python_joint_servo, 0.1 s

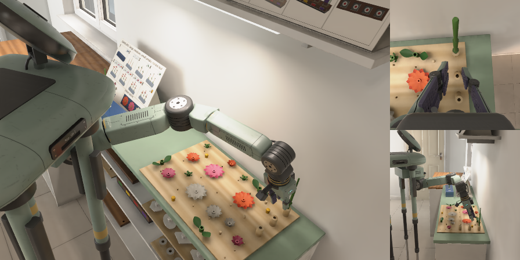R joints 56 106 93 65 96 91 100, 311 -688 113, 29 -23 -93, -63 -77 -1, 28. Torso joints 613. Base. Camera -438 -567 878, 78 20 -59, 29 -95 7
arm.servo_j([0.973, 1.847, 1.625, 1.127, 1.672, 1.589, 1.746])
arm.gripper.move(0.028)
torso.move(0.613)
base.move(0.000, 0.000, 0.000)

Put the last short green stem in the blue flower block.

arm.servo_j([0.988, 1.840, 1.632, 1.074, 1.684, 1.570, 1.782])
